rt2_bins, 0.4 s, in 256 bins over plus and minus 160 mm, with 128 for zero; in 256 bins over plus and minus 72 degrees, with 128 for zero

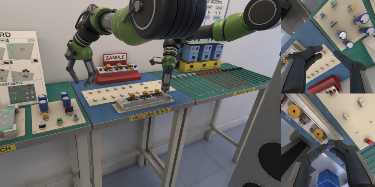R 413 -64 57, 0 0 -100, 79 -62 0, 2, tips 0 -10 145, 12 8 147, -12 10 147. L 481 289 113, 0 0 -100, 71 70 0, 28, tips 0 23 146, 12 -22 146, -12 -22 147. Base. Camera -190 427 392, 77 -46 -43, -48 -87 7

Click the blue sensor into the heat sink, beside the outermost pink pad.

0 128 129 127 128 128 128 255 128 128 128 128 128 128 128 128 128 128 128 128 128 128 128 197 128 128 128 128 128 128 128 128 128 128 128 128
